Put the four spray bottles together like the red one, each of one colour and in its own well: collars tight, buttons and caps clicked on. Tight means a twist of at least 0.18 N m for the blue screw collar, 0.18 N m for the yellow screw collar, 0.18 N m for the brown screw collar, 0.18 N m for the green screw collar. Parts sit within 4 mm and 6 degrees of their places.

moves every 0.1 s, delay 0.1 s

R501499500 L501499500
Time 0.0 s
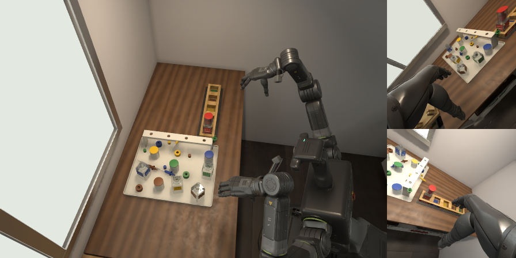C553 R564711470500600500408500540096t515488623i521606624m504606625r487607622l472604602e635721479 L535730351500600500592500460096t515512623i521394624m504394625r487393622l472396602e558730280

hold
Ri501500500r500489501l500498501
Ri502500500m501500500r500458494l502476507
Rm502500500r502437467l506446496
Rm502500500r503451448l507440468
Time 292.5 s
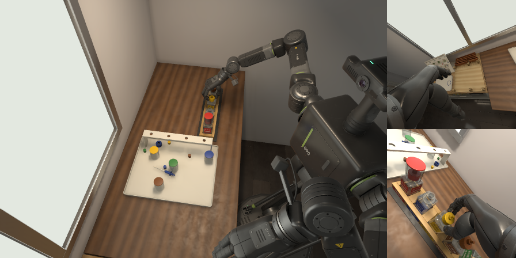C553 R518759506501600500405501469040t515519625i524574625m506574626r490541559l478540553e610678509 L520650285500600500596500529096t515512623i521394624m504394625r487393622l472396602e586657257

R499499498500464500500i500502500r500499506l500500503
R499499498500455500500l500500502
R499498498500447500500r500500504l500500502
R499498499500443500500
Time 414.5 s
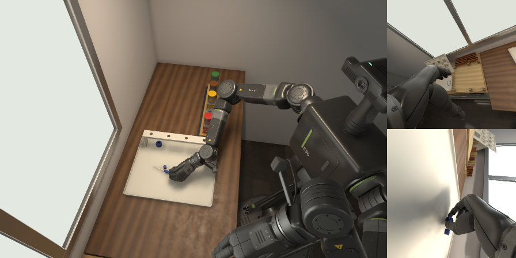C553 R468784400431564534456500410003t515533625i515560626m507544574r490540566l478539559e537714470 L520650284501600500596500529096t515512623i521394624m504394625r487393622l472396602e586657257

Rt500494499i499506499
Rt500493500i499508500
Ri499506500
Ri500503500
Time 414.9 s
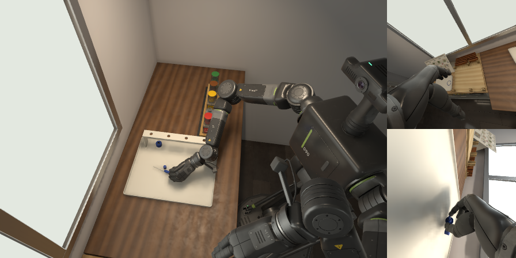C553 R468784400431564534456500410013t514527625i515567626m507544574r490540566l478539559e537714470 L520650284501600500596500529096t515512623i521394624m504394625r487393622l472396602e586657257

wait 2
Rt501500500
R501496500
R501492500
R501486500
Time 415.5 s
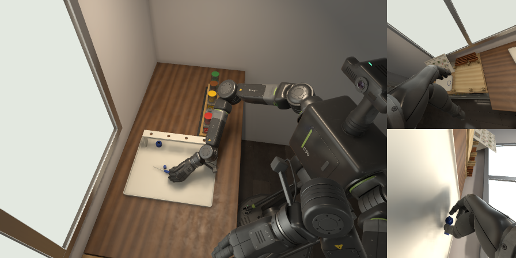C553 R468784400431564534456500410015t515525625i515568626m507544574r490540566l478539559e537714470 L520650284501600500596500529096t515512623i521394624m504394625r487393622l472396602e586657257

R501483501
R501485500
R501489500e497493501
hold
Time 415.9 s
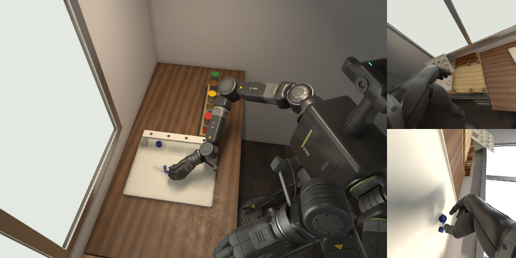C553 R468778400431564534456500410015t515525625i515568626m507544574r490540566l478539559e536711472 L520650284501600500596500529096t515512623i521394624m504394625r487393622l472396602e586658257

hold
hold
R500497501
R500495501
R500496501
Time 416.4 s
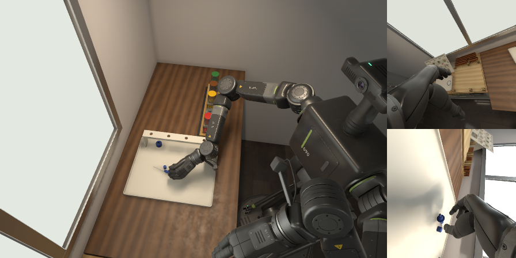C553 R468777400431564534456501410015t515525625i515568626m507544574r490540566l478539559e536710472 L520650284501600500596500529096t515512623i521394624m504394625r487393622l472396602e586658257

R500498501
R500501501
R500502501
hold
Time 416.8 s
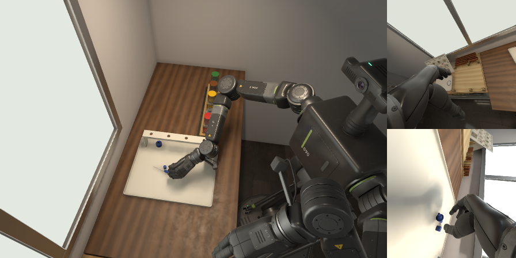C553 R468777400431564534456501410015t515525625i515568626m507544574r490540566l478539559e536710472 L520650284501600500596500529096t515512623i521394624m504394625r487393622l472396602e586658257

hold
hold
R501503500
R501508501
R501512501
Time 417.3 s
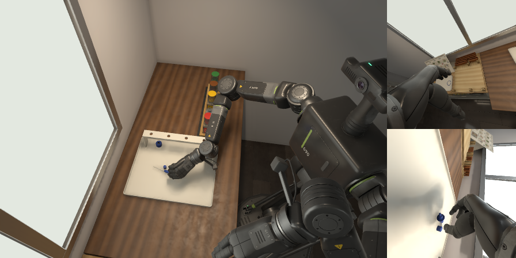C553 R467778400431564534456500410015t515525625i515568626m507544574r490540566l478539559e536711472 L520650284501600500596500529096t515512623i521394624m504394625r487393622l472396602e586658257

R501514500499499500500t500504500i500496500
R501512499t500507500i500494500
R501508500i500494500
R500502500501500500500t500506500i501493500
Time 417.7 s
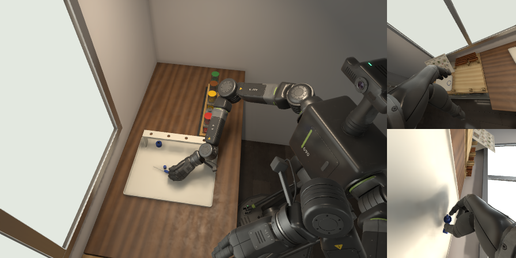C553 R467784400431564533457500410008t515530625i515564626m507544574r490540566l478539559e537714471 L520650284501600500596500529096t515512623i521394624m504394625r487393622l472396602e586658257

Rt500506500i501494500
R501499500t500506500i501493500
Rt500502499i500497499
R501499500499500501500t500507497i501492497m500500499r500500499
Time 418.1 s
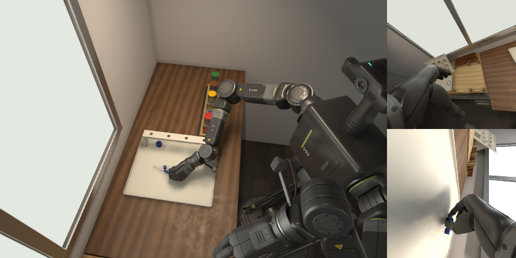C553 R467784400431564533457501410001t515535625i516558627m507544574r490540566l478539559e537714470 L520650284501600500596500529096t515512623i521394624m504394625r487393622l472396602e586658257

Rt501514495i502486495m500500497r500500497l501500497
R501499501500500500500t502519493i503482493
Rm500500497r500500497
Rm500500497r500500497l501501497
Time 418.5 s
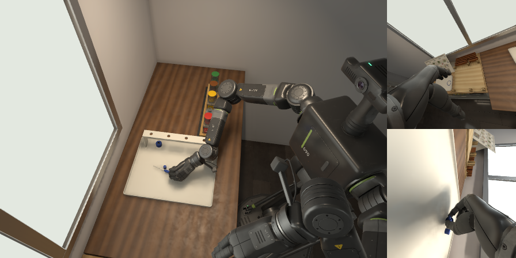C553 R467784401431564533457500410000t516536624i516557626m507544571r490540563l479539557e537714470 L520650284501600500596500529096t515512623i521394624m504394625r487393622l472396602e586658257

R501498500t501517494i503481492m500500497
R501493500m500500497r500500497l500501498
R502485501m500500497r500501497l500500498
R503472503499500499500e499482510
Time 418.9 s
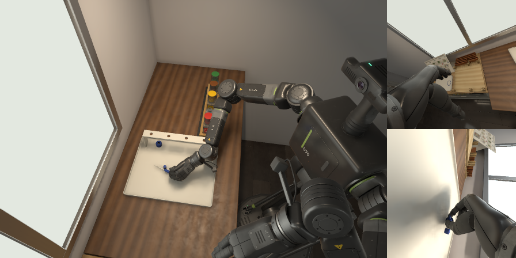C553 R467783400431564533457500410000t516536624i516557626m507544568r490540560l479540554e537713471 L520650284501600500596500529096t515512623i521394624m504394625r487393622l472396602e586658257

R503461506498501497500m500500497r500501498l500501498e499474514
R505453511498501495500e503469520
R509450516497501493500e508466524
R512450522495501491500m500501498r500501499l500501499
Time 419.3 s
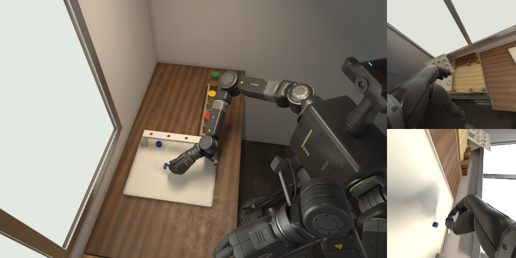C553 R469767404434568532456500410000t516536624i516557626m507544565r490541557l478541552e538701479 L520650284501600500596500529096t515512623i521394624m504394625r487393622l472396602e586657257

R514453527494502488500
R516458533493502485500
R518461537492502484500r499501499
R520466541491503482500
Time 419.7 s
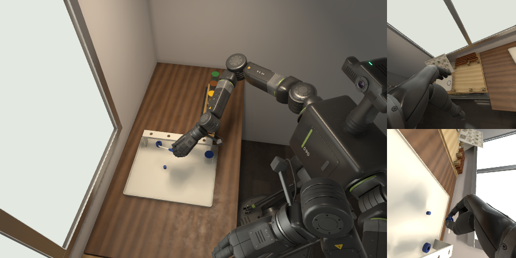C553 R476749416449581527454500411000t516536624i516557626m507545563r490542557l478542551e549688492 L520650284501600500596500529096t515512623i521394624m504394625r487393622l472396602e586657257

R522470543490503481500
R522475544489503480500
R522478547488503480500
R523482548488503480500
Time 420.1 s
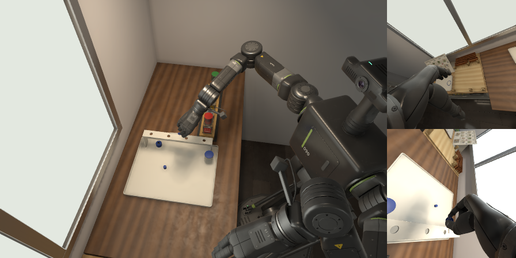C553 R485738433473595515451500413000t516536624i516557626m507545563r489542556l478542551e565682502 L520650284501600500596500529096t515512623i521394624m504394625r487393622l472396602e586657257

R524484549488503479500
R523486548488502479500
R523488549488502479500
R523489549487503479500
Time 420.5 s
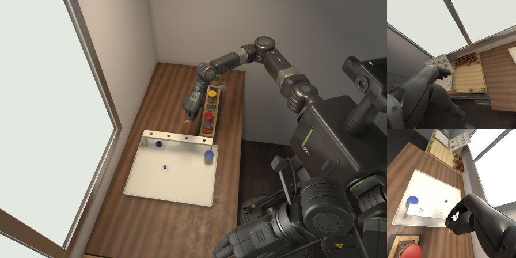C553 R496732452502600499448500415000t516536624i516557626m507545563r489542556l478542551e577681507 L520650285500600500596500529096t515512623i521394624m504394625r487393622l472396602e586657257

R524490550487503479500
R524492549487503480500
R524494548488503480500
R521498543489502482500
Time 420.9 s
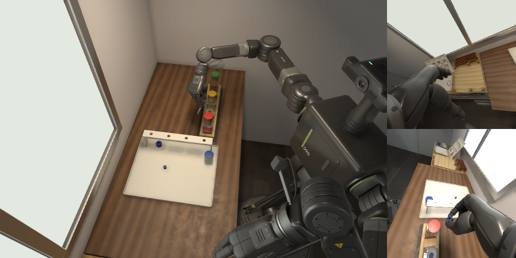C553 R507729472528594479444499417000t516536624i516557626m507545563r489542556l478542551e580681508 L520650285500600500596500529096t515512623i521394624m504394625r487393622l472396602e586657257

R518501536490502484500
R512503524493501489500
R508504514497500493500
R504502506
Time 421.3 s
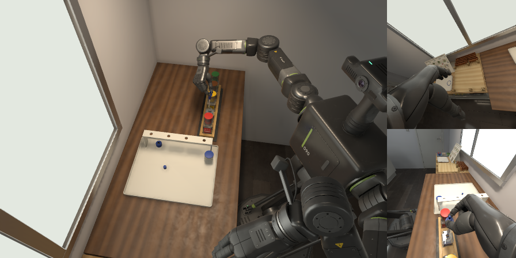C553 R514729485545583467442499419000t516536624i516557626m507545563r489542556l478542551e578681507 L520650285500600500596500529096t515512623i521394624m504394625r487393622l472396602e586657257

hold
hold
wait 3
R500499498
hold
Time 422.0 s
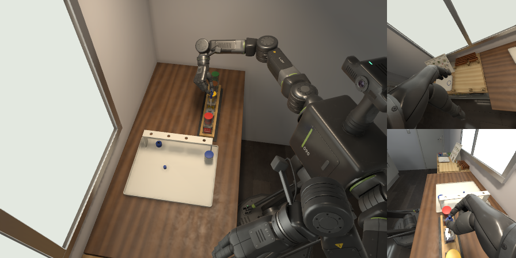C553 R514729486546582467442500418000t516536624i516557626m507545563r489542556l478542551e578681507 L520650285500600500596500529096t515512623i521394624m504394625r487393622l472396602e586657257

R500499498
hold
hold
hold
R501501499498501501500
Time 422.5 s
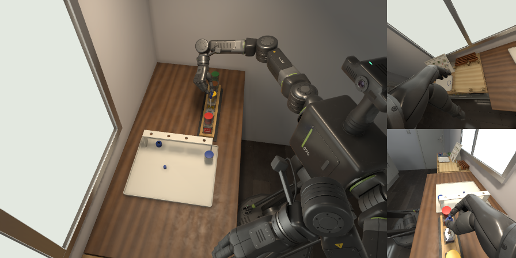C553 R514729486546582467442500418000t516536624i516557626m507545563r489542556l478542551e577681507 L520650285500600500596500529096t515512623i521394624m504394625r487393622l472396602e586657257

R502502499497501503500
R503504500497500503500
R502505499
R501505499499500501500
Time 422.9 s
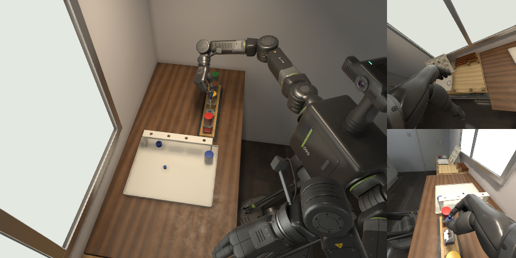C553 R515731486544582464442495419000t516536624i516557626m507545563r489542556l478542551e578681507 L520650285500600500596500529096t515512623i521394624m504394625r487393622l472396602e586657257

R500504499
R501504499
R501505499
R501505499
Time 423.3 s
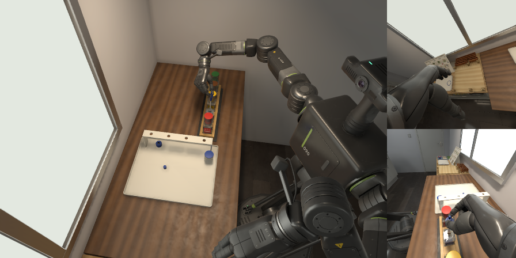C553 R515733486543583464442495419000t516536624i516557626m507545563r489542556l478542551e578681507 L520650285500600500596500529096t515512623i521394624m504394625r487393622l472396602e586657257

R500505499
R500504499
R500505499
R501505499
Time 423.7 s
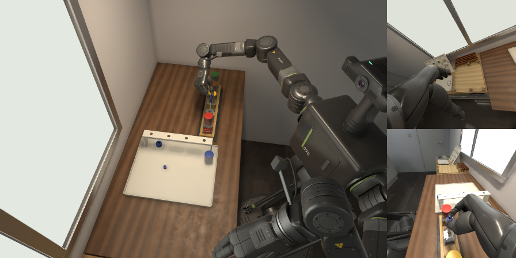C553 R515736486543583463442494419000t516536624i516557626m507545563r489542556l478542551e577682507 L520650285500600500596500529096t515512623i521394624m504394625r487393622l472396602e586657257

R501504499
R501504499
R500503499
hold
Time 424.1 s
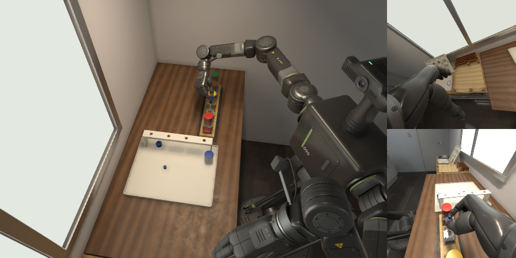C553 R515738486543582464442495419000t516536624i516557626m507545563r489542556l478542551e577682507 L520650285500600500596500529096t515512623i521394624m504394625r487393622l472396602e586657257

R500500500
hold
R501499499
Rt500516495
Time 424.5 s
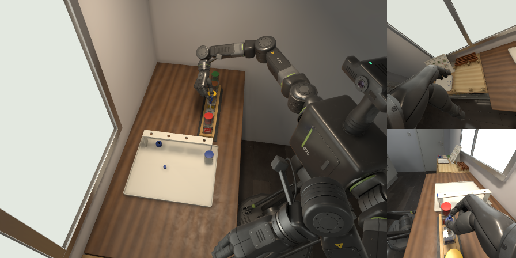C553 R515739486543582464442495419000t516536624i516557626m507545563r489542556l478542551e577682507 L520650285500600500596500529096t515512623i521394624m504394625r487393622l472396602e586657257

R501496499
R500492499
R500488499
R501484499e504502501
R501482499e504502502
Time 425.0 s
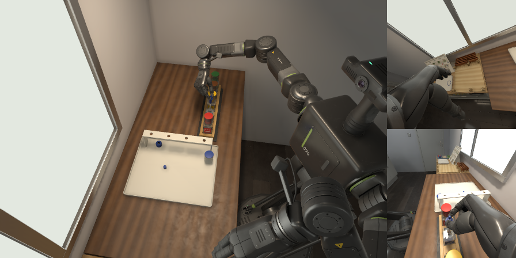C553 R514736486543583464442495419000t515536625i516557626m507545563r489542556l478542551e578682507 L520650285500600500596500529096t515512623i521394624m504394625r487393622l472396602e586658257

R501483499e503501502
R501486499e502499501
R501491499e501500501
R500495499
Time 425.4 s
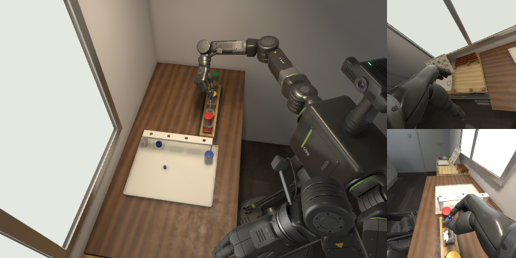C553 R515730486543583464442495419000t515536625i516557626m507545563r489542556l478542551e579682507 L520650285500600500596500529096t515512623i521394624m504394625r487393622l472396602e586658257

hold
hold
hold
R501499499500504500500
R501498499500509500500
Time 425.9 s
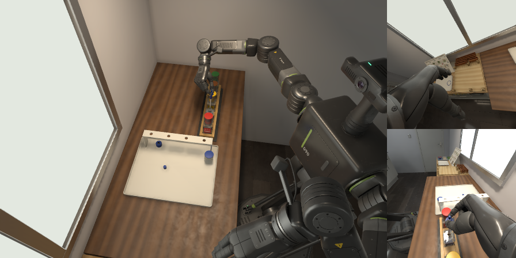C553 R515729486543583463442495419000t515536625i516557626m507545563r489542556l478542551e580682507 L520650285500600500596500529096t515512623i521394624m504394625r487393622l472396602e586658257

R502498500500517500500
R503499501500522500500e534500506
R504499501500525500500
R503498500500525501500
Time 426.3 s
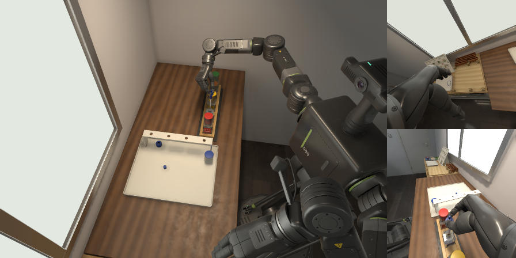C553 R515729486533582454423495436000t515536625i516557626m507545563r489542556l478542551e592682509 L520650285500600500596500529096t515512623i521394624m504394625r487393622l472396602e586657257

R502499500500520500500
R501499500500514500500
R500499499500507500500
hold
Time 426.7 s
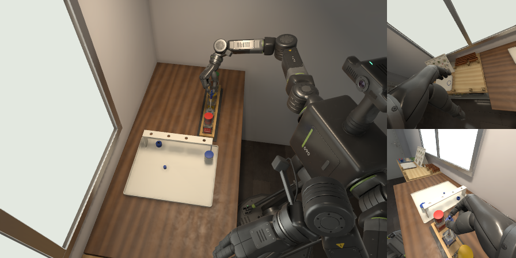C553 R515729486520582447409495458000t515536625i516557626m507545563r489542556l478542551e601681510 L521650285500600500596500529096t515512623i521394624m504394625r487393622l472396602e586658257

hold
hold
hold
R500501499
